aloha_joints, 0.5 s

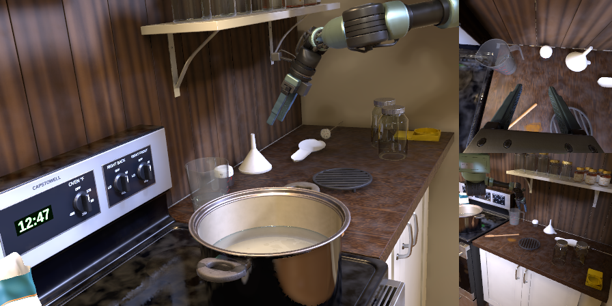R joints -9 87 100 108 126 70 -63, 437 -356 236, 41 -31 -86, -69 -72 -8, 56. Torso joints 803. Camera 867 960 564, -20 -94 -29, -97 24 -9
[-0.152, 1.514, 1.741, 1.891, 2.195, 1.215, -1.093, 0.70, 0.803]

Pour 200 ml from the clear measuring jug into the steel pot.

[0.039, 1.297, 1.817, 1.438, 2.606, 1.083, -1.371, 0.44, 0.803]
